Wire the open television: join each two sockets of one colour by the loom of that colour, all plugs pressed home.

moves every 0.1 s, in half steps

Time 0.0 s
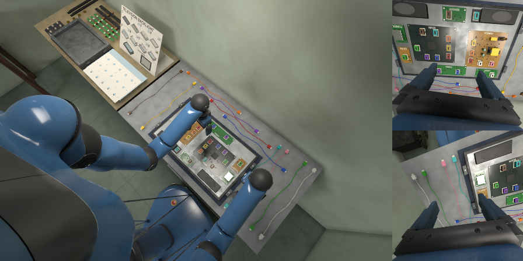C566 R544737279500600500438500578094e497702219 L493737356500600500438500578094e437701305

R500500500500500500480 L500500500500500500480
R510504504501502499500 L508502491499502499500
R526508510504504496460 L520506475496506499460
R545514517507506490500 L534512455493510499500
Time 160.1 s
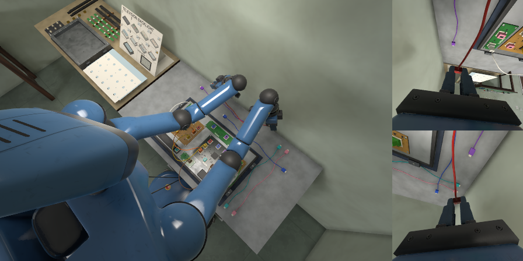C566 R585742354533593481522512597017e523714303 L510742423452573549429502429017e470714355

hold
hold
R499498499
B496501500
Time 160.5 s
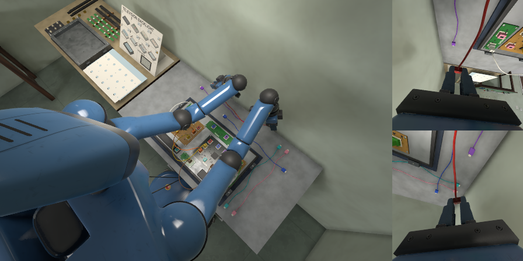C566 R585742355533593481522512597017e523714303 L510742423452573549429502429017e470714355

B484503500
B469506500
R491492495501500499500 B456508501
B449509501
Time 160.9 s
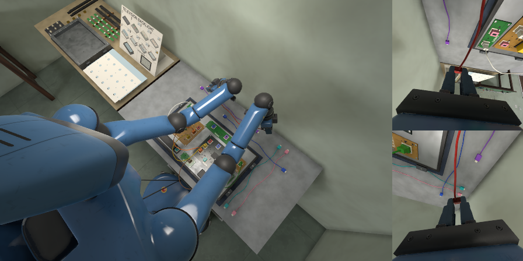C566 R576744349532593481522513597017e513715297 L501743418452573549430501429017e460714349

B448509501
B455508501
R506504503 B468506501
B485503500
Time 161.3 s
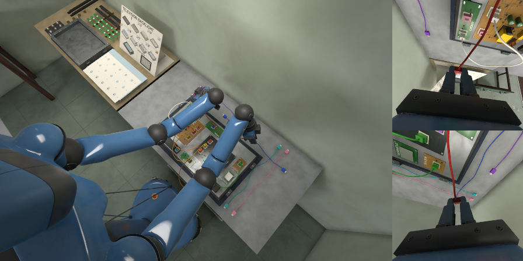C566 R556741336534592482521511597017e496715285 L481741404453573549430503429017e443715337

hold
hold
L504504504
hold
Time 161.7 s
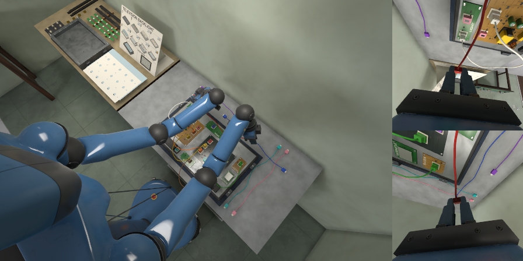C566 R558743337533593481521512597017e496715285 L483743406452573549430501429017e443714337

hold
hold
hold
hold
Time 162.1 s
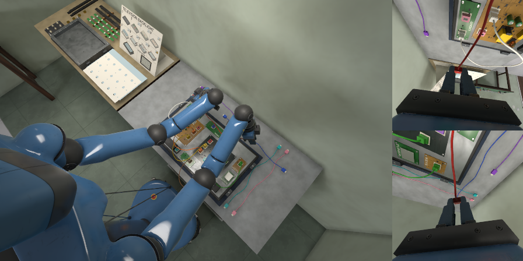C566 R557742336533593482521512597017e496715285 L482742405452573549430502429017e442714337

hold
hold
hold
hold
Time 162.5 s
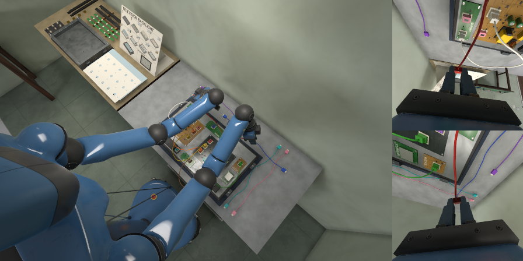C566 R557742337533593481521512597017e496715285 L482743405452573549430502429017e442714337

R494498503510500504500 L502498507494502492500
R492502509520500508500 L509500517487504482500
R486502512529502513500 L514500524482506472500
R481500512535504518500 L512500525477510465500
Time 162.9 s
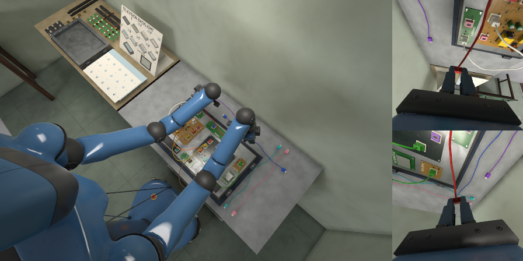C566 R556743338528596494521500598017e496718282 L484743408463582543428504431017e441714340

R473498508539504523500 L505502521474512460500
R466498507538504524500 L501502514474512457500
R461498504536506525500 L496500504474512454500
R458496502534508528500 L491498492474514454500
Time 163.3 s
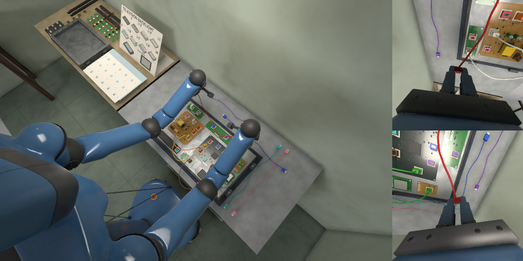C566 R549742340511597521527476593017e497724274 L485743412495596528425515436017e432718347

R452494502531508529500 L488498478474514454500
R445492504528508529500 L486496468474512454500
R434494504525508532500 L487496455473512456500
R428496504523506535500 L489496441471514457500
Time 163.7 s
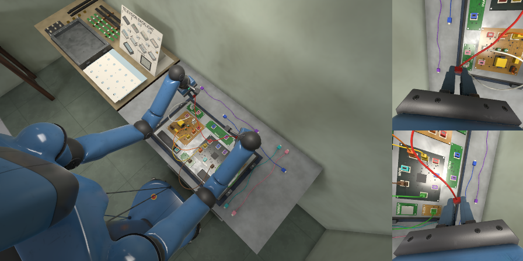C566 R538741341495592540538465585017e495731267 L482742406526596511426527439017e419727348

R420502505523508535500 L487500428469514457500
R412512503523510535500 L486510418466512460500
R408534505521510536500 L488530413462512465500
R414556510518512539500 L495552414458510469500
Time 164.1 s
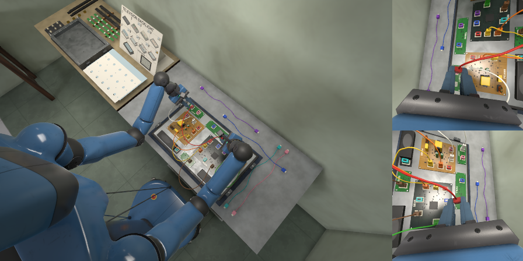C566 R518744342474577558555463575017e486740258 L479745388556580481430535438017e407738342

R434576524506514541500 L514572432457504482500
R456584536493514540500 L534584455457500499500
R476572538483508533500 L539574476465500514500
R491554533476502526500 L532554489471500522500
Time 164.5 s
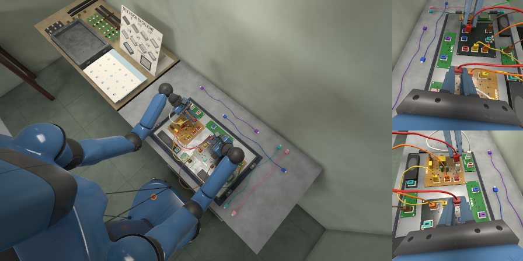C566 R506761349458569559570484569017e482743256 L484761377559569457430517431017e405740338

R497534521478500518500 L524534495480500522500
R495518512483500512500 L513520495488500516500
R496506504492500506500 L503506497495500509500
L500500497
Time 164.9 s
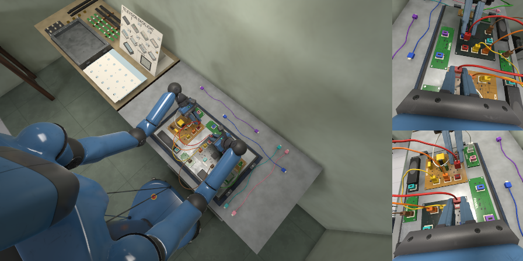C566 R506766352450571550571500570017e485739262 L488766376550570449429500430017e410736342

hold
hold
hold
hold
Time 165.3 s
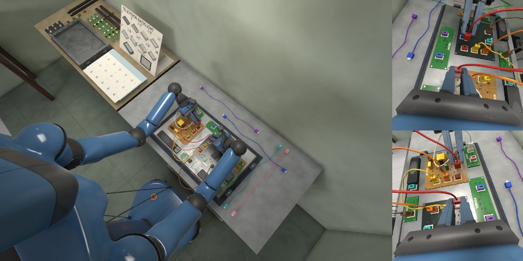C566 R506766352450571550571500570017e485739262 L488766376550570450429500430017e410736342

hold
R497516494 L494514497500498500500
R494532492501498501500 L491532495
R495534493 L494536495
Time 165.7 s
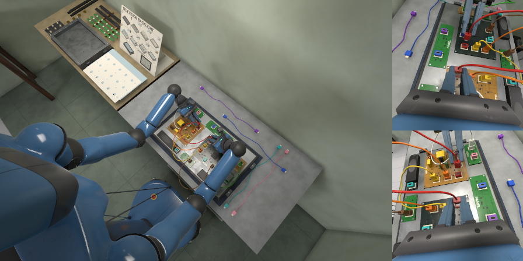C566 R505769352450571550571500571017e485739261 L487769375550570450429500429017e409737341

R497528497 L499530499
R500520500 L500522500
R500514500 L500514500
R500510500 L497510500
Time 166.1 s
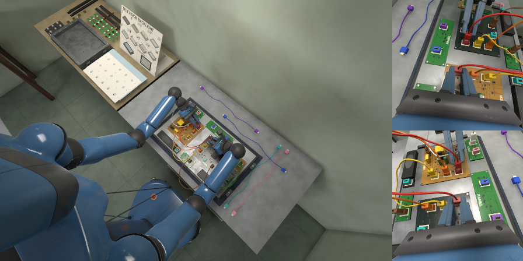C566 R505774351449570550570500571017e484740260 L487775375550570450429500429017e409737341

R500508500 L497508500
R500508500
L500506500
hold
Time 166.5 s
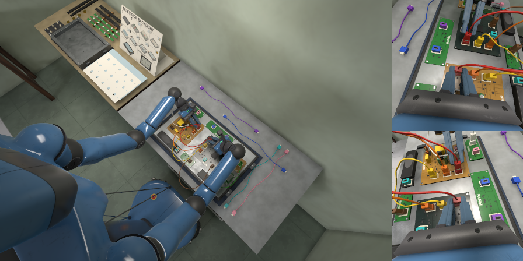C566 R505775351449569551570499571017e484740260 L486775375551570450430501429017e409737341

hold
hold
hold
R500512500 L500512500
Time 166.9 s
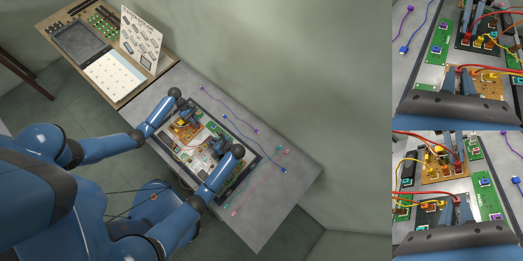C566 R505775351449569551570499571017e484740260 L486775375551570450430501429017e409737341

R499518499 L500516500
R499524501 L500522500
R499528501 L501526501
R499532501 L503530500
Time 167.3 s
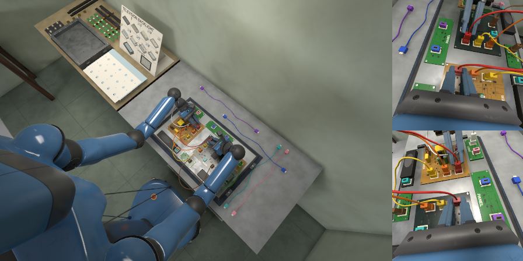C566 R505775351449569552570499571017e484740260 L486776375551570450429501429017e409737341

R499532501 L503528500
R499528501
hold
R499524501 L503522500
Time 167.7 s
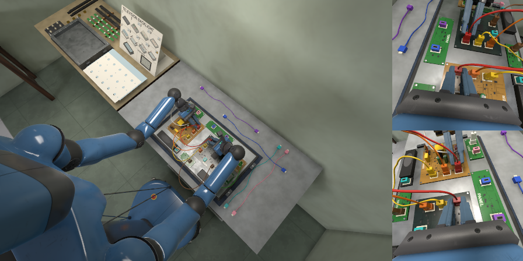C566 R505776351449568552570498571017e484740260 L486776375552569450429501429017e409737341

R499520501 L503518500
R499516501 L501514501
R500512500 L501510501
hold
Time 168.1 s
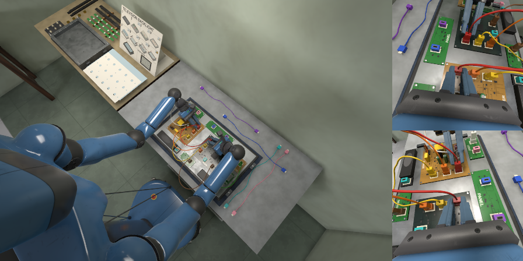C566 R505776351449569551570499571017e484740260 L486776375551570450429501429017e409737341

hold
R500508500 L501506501
R500504500496500499510 L501502501500500503510
R501502499497500500508 L500500500501500501508
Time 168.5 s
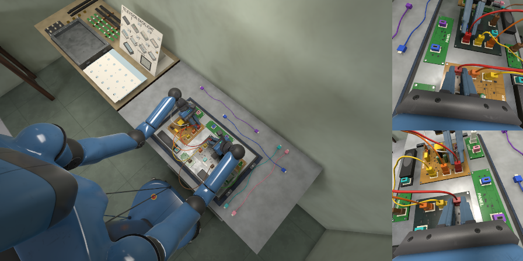C566 R505776351449570551570500571019e484740260 L486776375550570450429500429017e409737341

hold
hold
R499500501499500499500
hold
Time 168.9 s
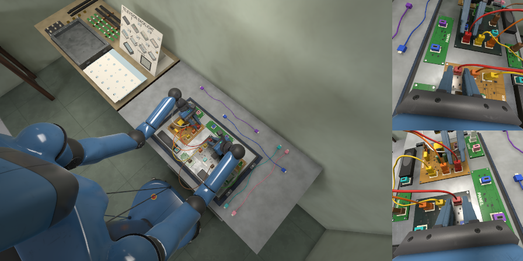C566 R505777351449570550570500571025e484740260 L486776375550571450429500429025e409738340

R500500500
hold
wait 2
R510484490 L489486512
R522468477 L478468523500498500500
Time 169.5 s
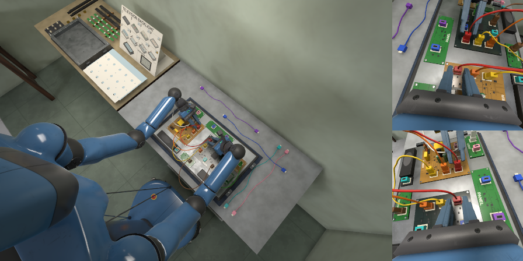C566 R506775350449570550570500571025e484740260 L486775376550571450429500429025e408737341

R534452466500502494500 L466450534506494500500
R544440459498502490500 L456440541510492501500
R546428456498502485500 L452428549516490501500
R546422456496504480503 L450426554518486501503
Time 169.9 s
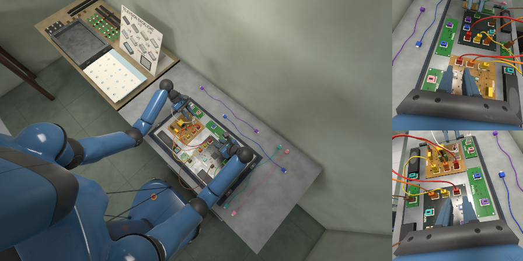C566 R514765343454573550571497570025e487740257 L478765383552573457433504426025e405738343

R544426467496506480500 L446442567520484505500
R539432482498506482500 L442462580520484511500
R532440495499506483500 L440482589519486512500
R528450502499506483500 L437496594519486515500
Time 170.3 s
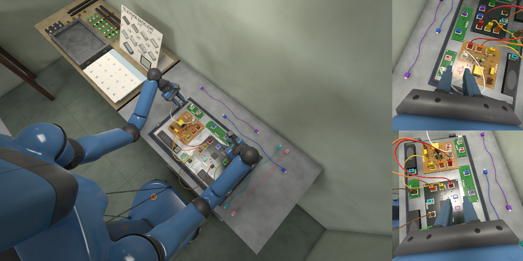C566 R523747336469580551573486567028e491738258 L464753402552582477442514420028e402735349

R530450509499508480500 L439508596519486520500
R533444511501510479500 L443516597519488526500
R534440513502514474500 L450526598520490535500
R533442511500518470500 L458536595523492540500
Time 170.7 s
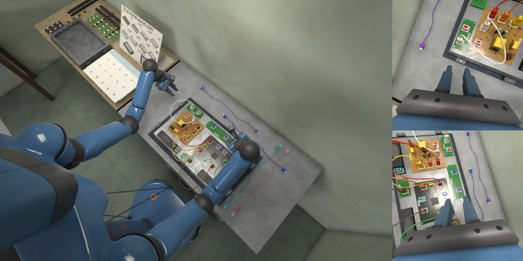C566 R531735339487584553575473560028e493734263 L452756423536593493447515417028e402728358

R526448502500520470500 L469544583523494543500
R515458490502524472500 L476550573523498546500
R499476475507528471500 L478550562523506546500
R486494460512530473500 L479546549523512543500
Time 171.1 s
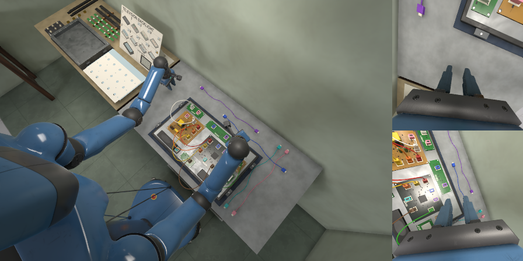C566 R534726337516583554577455546028e489736264 L446767440504599510443511418028e408720363

R478508453513526480500 L482536535520512535500
R478518456515520484500 L487524523515510525500
R482518464512514487500 L492518514512508517500
R486512474508510491500 L498512509509508511500
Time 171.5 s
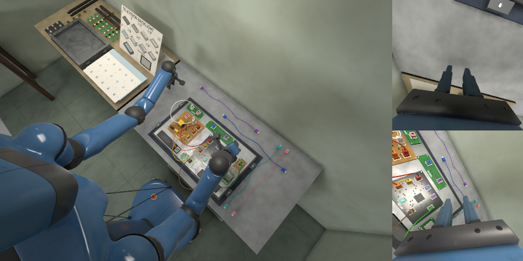C566 R530729327536573558576441528028e476746252 L442773446486597522435508424028e412717363

R492506488 L499506504
hold
R500500500
hold
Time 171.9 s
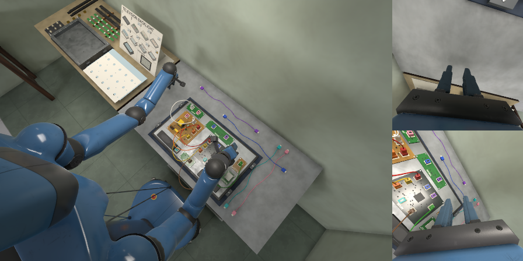C566 R529730326538572558575439525028e474747249 L442774447484596524434507426028e413717363

hold
B503496500
B508488500
B515479500
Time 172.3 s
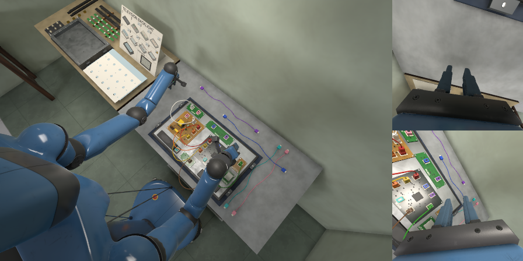C566 R531729325538572558575439525028e476747249 L445774446485596524434508425028e415717362

B521472501
B525466501
B528461500
B530459500
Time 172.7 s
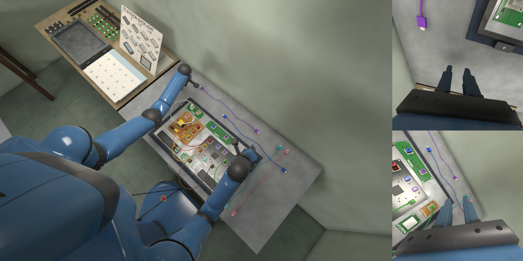C566 R549730323538572558575440525028e494747246 L462774444484596524434507425028e433718360

B530459501
B529460501
B527463500
B524467500
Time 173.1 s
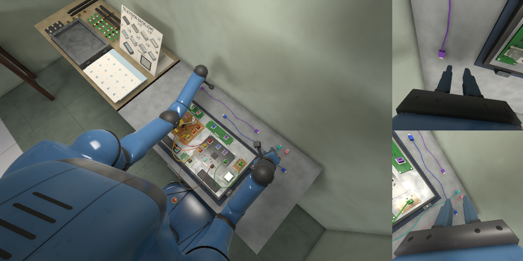C566 R573730319538572558576440526028e516747243 L486774440484596524434507425028e454717356

L497500500 B519473500
B514480500
B509489500
hold
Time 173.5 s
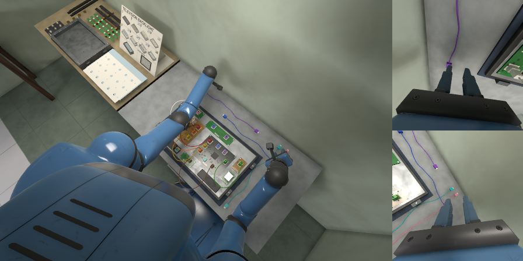C566 R583730317537572559576440526028e527747241 L496774439484596524434507425028e466717355

hold
hold
hold
hold
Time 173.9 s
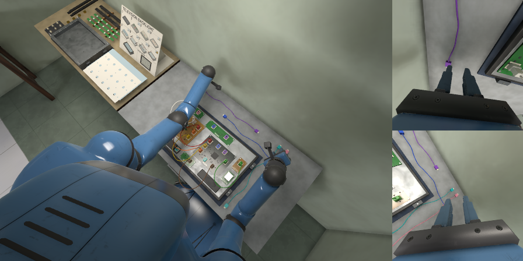C566 R581730318538572558575439526028e527747241 L494774439484596524434508425028e465717355

hold
hold
hold
hold
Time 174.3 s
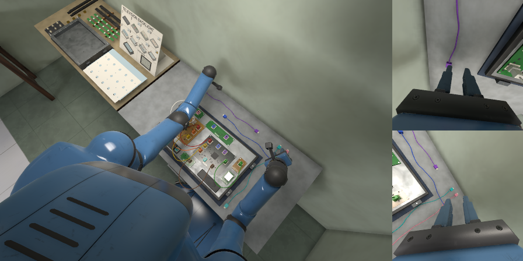C566 R582730318538572558575440526028e527747241 L495774439484596524434507425028e466718355

R499506499497504500500 L511502488502500504500
R501516499496510502500 L526504472505502510500
R504526498494516500500 L539506457509504514500
R503532497493520499500 L550506449511502518500
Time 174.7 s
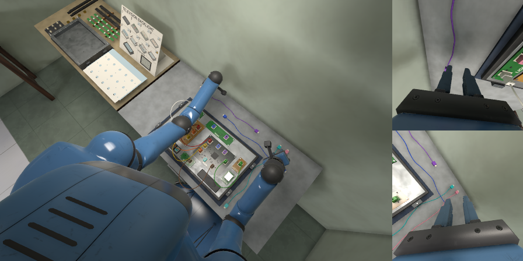C566 R582734318543574552578441521028e526748241 L501775432477593528432506427028e469720350

R501534496492522500500 L554508438512502519500
R501536496490522502500 L557506433512504519500
R504538496489522500500 L558506428514506521500
R504538496490522499500 L559502427515506519500
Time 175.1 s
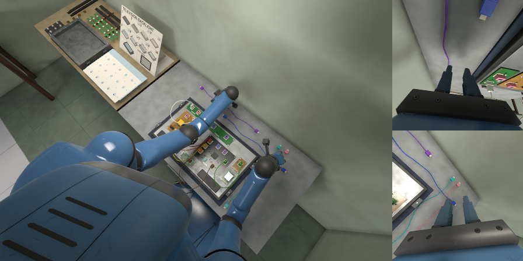C566 R583742317550578539581442512028e523748241 L514776417464585539429502429028e477724339

R505538494490520499500 L557504424515506519500
R505538494489518500500 L555502426515506519500
R507532495490516499500 L546500433515504516500
R506526497490512499500 L537500442512504514500
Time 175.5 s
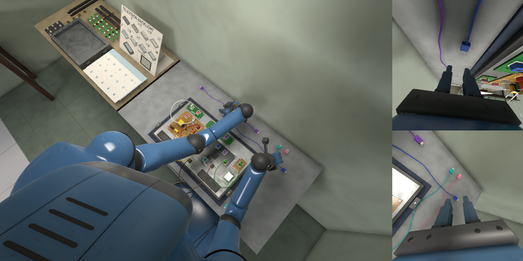C566 R584749316554580527582442506028e521748242 L524777403456576548427501432028e484726329

R504520496493510499500 L528500455507504510500
R503514497496506499500 L520498470506504505500
R500506500497502500500 L509498484503502503500
hold
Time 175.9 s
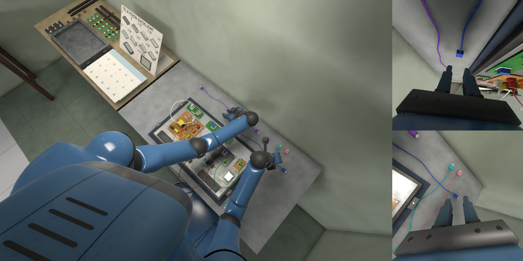C566 R585753315556580521582442505028e521748243 L528776396454571553425500434028e487726324

hold
hold
hold
R500500497
hold
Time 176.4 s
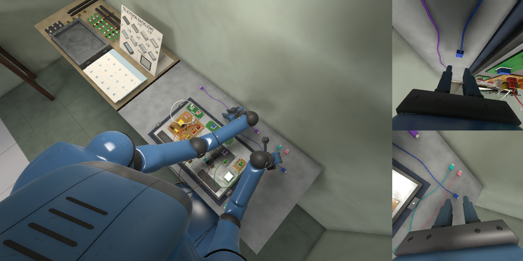C566 R585753315556581521582442505028e521748243 L528777396454571553425500434028e487726324

hold
L503500500
hold
hold
